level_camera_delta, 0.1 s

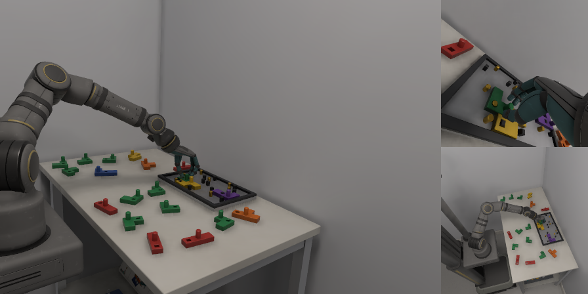R -89 388 1118, 8 100 5, 91 -10 41, 19, tips 13 24 105, 20 55 106, 5 55 106. Base. Camera 435, 2 25 97, 100 -7 0

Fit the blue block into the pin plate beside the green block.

R487471503500502500504t500498500i500502500m500501500
